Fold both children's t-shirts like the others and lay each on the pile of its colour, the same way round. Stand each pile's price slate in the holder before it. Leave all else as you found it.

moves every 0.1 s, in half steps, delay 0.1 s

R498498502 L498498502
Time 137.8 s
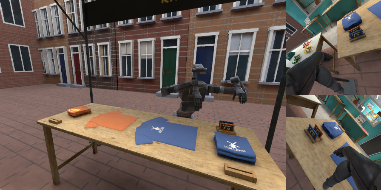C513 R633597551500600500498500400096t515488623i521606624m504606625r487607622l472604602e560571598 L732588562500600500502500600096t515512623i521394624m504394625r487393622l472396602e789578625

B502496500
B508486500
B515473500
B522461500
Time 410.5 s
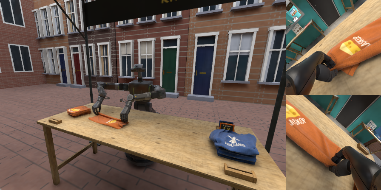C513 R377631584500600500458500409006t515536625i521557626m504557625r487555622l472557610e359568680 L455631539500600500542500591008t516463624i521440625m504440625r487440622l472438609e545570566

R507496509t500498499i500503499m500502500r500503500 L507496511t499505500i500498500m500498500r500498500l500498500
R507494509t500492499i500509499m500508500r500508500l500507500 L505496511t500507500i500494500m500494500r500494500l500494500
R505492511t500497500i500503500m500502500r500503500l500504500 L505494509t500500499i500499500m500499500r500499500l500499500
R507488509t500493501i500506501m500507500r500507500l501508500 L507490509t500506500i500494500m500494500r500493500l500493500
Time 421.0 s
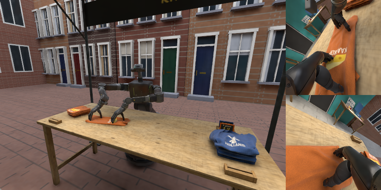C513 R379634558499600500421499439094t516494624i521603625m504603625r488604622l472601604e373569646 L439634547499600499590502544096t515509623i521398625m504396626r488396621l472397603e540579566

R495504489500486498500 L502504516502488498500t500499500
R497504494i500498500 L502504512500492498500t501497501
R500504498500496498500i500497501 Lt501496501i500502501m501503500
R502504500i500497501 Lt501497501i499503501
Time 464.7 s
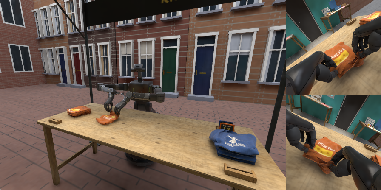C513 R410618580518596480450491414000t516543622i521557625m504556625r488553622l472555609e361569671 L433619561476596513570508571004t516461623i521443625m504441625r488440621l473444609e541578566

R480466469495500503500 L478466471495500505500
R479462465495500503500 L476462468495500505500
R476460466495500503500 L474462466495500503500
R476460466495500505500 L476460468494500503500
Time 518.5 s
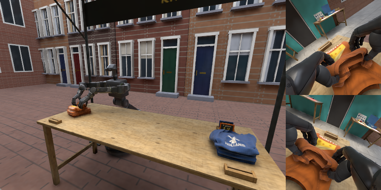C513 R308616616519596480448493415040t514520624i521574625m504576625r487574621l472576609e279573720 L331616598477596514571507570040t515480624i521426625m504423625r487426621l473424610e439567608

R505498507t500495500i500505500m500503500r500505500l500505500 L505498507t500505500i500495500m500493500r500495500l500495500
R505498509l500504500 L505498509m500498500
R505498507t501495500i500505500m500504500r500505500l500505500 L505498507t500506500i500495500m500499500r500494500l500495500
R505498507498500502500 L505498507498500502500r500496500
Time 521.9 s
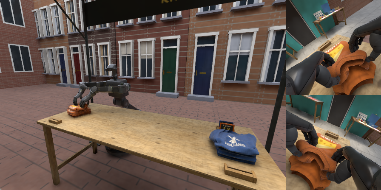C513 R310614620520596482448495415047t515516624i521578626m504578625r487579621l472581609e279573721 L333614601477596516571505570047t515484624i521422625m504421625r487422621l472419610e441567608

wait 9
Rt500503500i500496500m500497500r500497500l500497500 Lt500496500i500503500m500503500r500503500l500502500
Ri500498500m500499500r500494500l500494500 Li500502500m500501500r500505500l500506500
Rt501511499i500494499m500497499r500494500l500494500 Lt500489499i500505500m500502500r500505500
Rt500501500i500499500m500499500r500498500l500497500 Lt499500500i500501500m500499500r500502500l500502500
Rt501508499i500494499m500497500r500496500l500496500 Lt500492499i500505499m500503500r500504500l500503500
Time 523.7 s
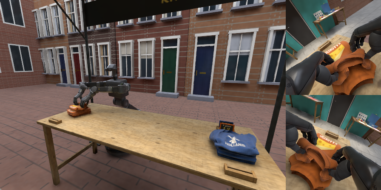C513 R310614620520596482448495415017t516536621i521565624m504571624r487569621l472572609e279573721 L333614601478596516571505571018t516464621i521434624m504429624r487430621l472428610e441567608

Rt501508498i500492499m500494500r500495500l501495500 Lt500491497i500508498m500505499r500505500l500505500
Rt500508498i500492498m500494499r500495500l500495500 Li500508499m500504500r500504500
Rr500496500l500495500 Lt500493498i500508499m500504500r500503500l500503500
Rt500509497i500492498m500495499r500496500l500496500 Lt500492498i499509499r500503500l500503500
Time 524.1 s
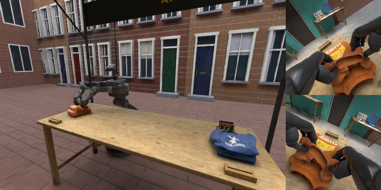C513 R310614620520596482448495415007t517541621i521561624m504564624r487563622l472565609e279573721 L333614601477596516571505571009t517460620i521436624m504435624r487435622l472434610e441567608

Ri500491498r500497500l500497500 Lt500490497i499510498m500504499r500503500l500503500
Rt500509497r500497500l500498500 Lm500504499r500504500l500503500
Rt500510496i499491497m500495499l500498500 Lt500489496i500511497m500505499r500504500l500503500
Rt500511496i499490497r500498500l500498500 Lt500488496
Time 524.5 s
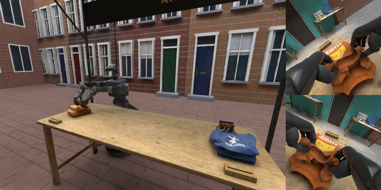C513 R310614620520596482448495415006t517541621i521560624m504563624r487560622l472562609e279573721 L333614601477596516571505571008t517460621i520437625m504437624r487438622l472437610e441567608

Rt500512496m500495499r500498500l500498500
Lt500487495i500512496m500504499r500502500l500502500
Rt501513495i500489496m500494498r500498500l500498500 Lr500502500
Ri500488496r500498500l500498500 Lt500487495m501505499
Lr500502499
Ll500501500
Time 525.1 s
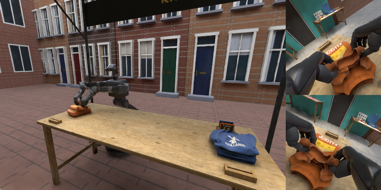C513 R310614620520596482448495414004t517541622i521560625m504561625r487556622l472558609e279573721 L333614601477596516571505571006t517460622i521438625m504439625r487442622l472441610e441567608

Rt500514494 Lt500486494i499513496m500505498r500502500
Rm501494498
Rr500499500
Rl500499500 Lt500485494
Ri499488496 Ll500501500
Li499513496r501502499
Lm500505498
Rm500494498
hold
Ri500487496 Lr500501500
Rt500515494r500499500
Rl500499500 Li500514495
Rm500493498
Rt500516494r500499500
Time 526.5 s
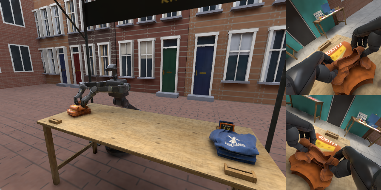C513 R310614620520596482448495415004t517541623i521559626m503560626r487554622l472556609e279573721 L333614601477596516571505571006t517460622i522438626m504439625r488443622l472442610e441567608

Ri499487495
Rm501493497l500499500
Rt501517493i499486495r500499500
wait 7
Rm500492497
hold
hold
Rl501499500
hold
hold
hold
hold
hold
Rt500518493
hold
Rr500499500
Ri499485495
hold
Rl500499500
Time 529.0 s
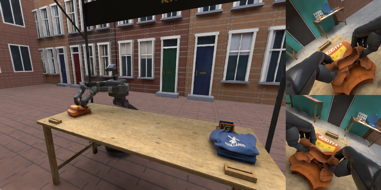C513 R310614620520596482448495414003t517541623i521559626m504559626r487551622l473553609e279573721 L333614601477596516571505571006t517460622i522438626m504439625r488443622l472442610e441567608

Rt500519492i499485494m501492496r500499500
hold
hold
hold
hold
hold
Rm500492497
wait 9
R502490502 L502490502
R502482502 L502482502
R503476505 L503476505
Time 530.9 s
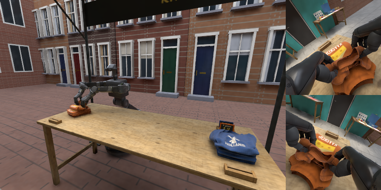C513 R310612620520596482448495415003t517541623i521559626m504559626r487551622l473553609e279572721 L333612602478596516571505570006t517460622i522438626m504439625r488443622l472442610e441566608

R503474506 L503474505
R505472507 L505472507
R507472509 L507470509
R510472512500500498500 L510470514
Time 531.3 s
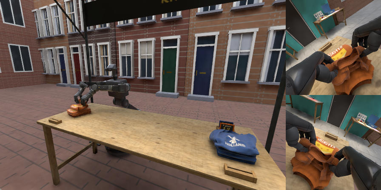C513 R311608621520596482448495414003t517541623i521559626m504559626r487551622l473553609e278570722 L334608603478596516571505570006t517460622i522438626m504439625r488443622l472442610e442564608

R512470516 L512470516
R514474518 L514474518
R515482522 L517482521500500498500
R517490523 L517490523
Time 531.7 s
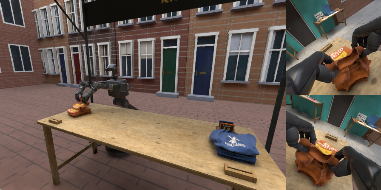C513 R314603625521596482448495415003t517541623i521559626m504559626r487551622l473553609e278568723 L337603606478596516571505571006t517460622i522438626m504439625r488443622l472442610e444562608

R517494523 L517496523
R517498521 L517498521e512492502
R517498521e497492510 L517498521
R515498520 L515496520
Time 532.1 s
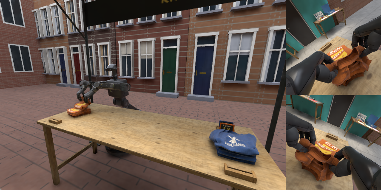C513 R317603628521596482448495415003t517541623i521559626m504559626r487551622l473553609e277567725 L340603610478596516571505571006t517460622i522438626m504439625r488443622l472442610e447560609

R512498518 L512498518
L507498511
R503498505
hold
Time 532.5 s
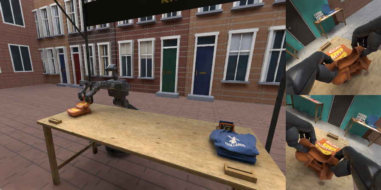C513 R319603630521596482448495415003t517541623i521559626m504559626r487551622l473553609e277567726 L342603612478596516571504571006t517460622i522438626m504439625r488443622l472442610e448560609

hold
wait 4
R501502504 L503500505
R503506506 L505504507
R503508506 L505508507
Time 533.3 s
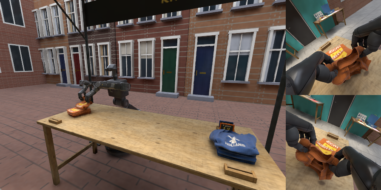C513 R319604631521596482448495415003t517541623i521559626m504559626r487551622l473553609e277567726 L342604613478596516571505571006t517460622i522438626m504439625r488443622l472442610e449561609

R503508506 L503510506
R503508506 L503510506
R503510505 L503508505
R501510504 L501508504
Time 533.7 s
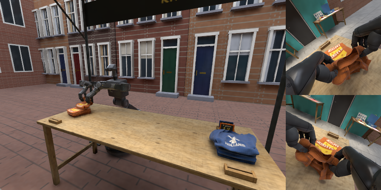C513 R319606632521596482448495415003t517541623i521559626m504559626r487551622l473553609e277568727 L343606613478596516571504571006t517460622i522438626m504439625r488443622l472442610e449562609

R502510502 L502510502
R502510502500500502500 L502510502
R502510502 L502510502
R500510502 L500510500
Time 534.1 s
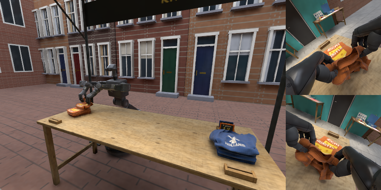C513 R319609632520596482448495414003t517541623i521559626m504559626r487551622l473553609e277569727 L343608614478596516571504571006t517460622i522438626m504439625r488443622l472442610e449563608

R498510500 L498510500
R498510500 L498508500
R498510500 L498508500
R498508500 L498508498
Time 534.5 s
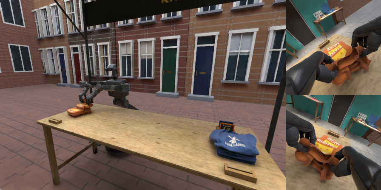C513 R319611631520596482448495414003t517541623i521559626m504559626r487551622l473553609e276571727 L342611613478596516571504571006t517460622i522438626m504439625r488443622l472442610e449564608

R496508497 L496510497
R496508497 L496510497
R495508495 L496508497
R495506495 L495504495
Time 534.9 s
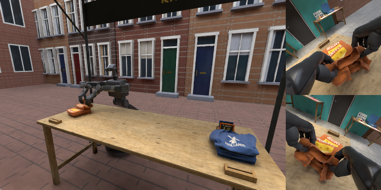C513 R318613630520596482448495415003t517541623i521559626m504559626r487551622l473553609e276572726 L341613612478596516571504571006t517460622i522438626m504439625r488444622l472442610e448565608

R495504493 L493504495
R493504493 L493504493500500502500
R493504493 L493504493
R493502493 L495502491
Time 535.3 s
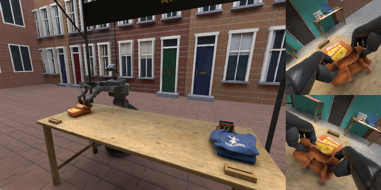C513 R317614629520596482448495414003t517541623i521559626m504559626r487551622l473553609e277573726 L340614611478596516571505571006t518460622i522438626m504440625r488444622l472442610e447566608

R493500493 L493500491
R493500493500500500500 L493500491500500500500
R493500491 L493502493
R493500491 L493502493
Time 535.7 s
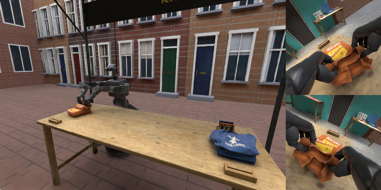C513 R315614627520596483449495414003t517541623i521559626m504559626r487551622l473553609e277573725 L338614609478596516571505570006t518460622i522438626m504439625r488444622l472442610e445567608

hold
L498498498
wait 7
R500500500
hold
hold
hold
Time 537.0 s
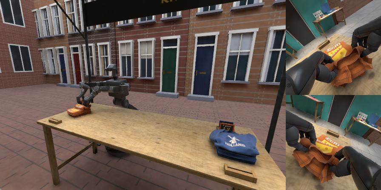C513 R314615626520596482448495414003t517541623i521559626m504559626r487551622l473553609e277573725 L338614608478596516571505570006t518460622i522438626m504439625r488444622l472442610e445567608

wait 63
R500498500t500518492 Lt500485494
Rt499512495i499489496m500494497r500503500l499502500 Lt499492497i499509497m500503499r500498500l500498500
R500496500t498497500i500500499m500502499r500509500l500507500 L502498500t498505501i499500499m500497500r500492500l500493500
Rt498494501m500500499 Lt497509502i500499500m500497501
R500496500t498488501i500506499m500506499r500509500l500511500 L500496500t497516502i500492500m500491500r500490500l501491500
R502496502t498492501i500503500m500502500r500504500l500506500 L500496502t498510501i500496500m500497500r500497500l501496500
